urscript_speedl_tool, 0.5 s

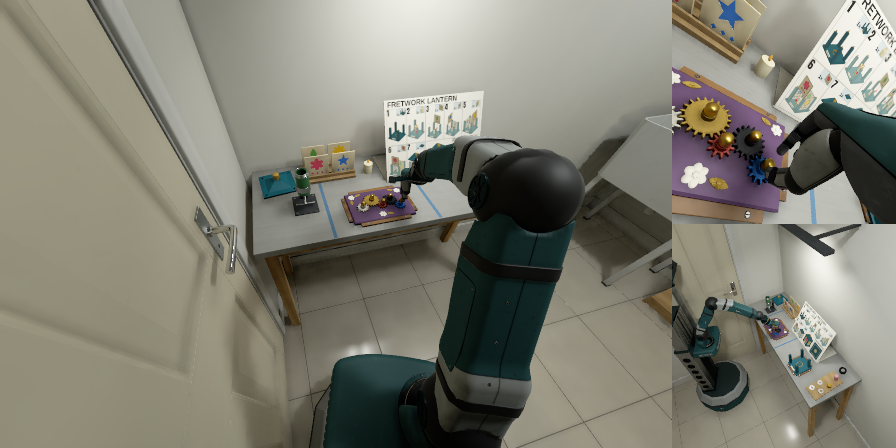R 236 559 621, 0 100 0, 10 0 99, 10, tips 15 29 124, 16 65 125, 6 43 73. Base. Head 8 49. Camera 622, 0 75 66, 100 0 0

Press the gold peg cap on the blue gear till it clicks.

speedl(in_tool([0.000, 0.000, 0.000, 0.00, 0.00, 0.00]), a=5)
rq_move(255)
set_thumb([0.000, 0.008, 0.001])
set_index([0.002, -0.015, 0.000])
set_middle([-0.001, 0.002, 0.002])
set_base([0.000, 0.000, 0.000])
set_head([0.00, 0.00])
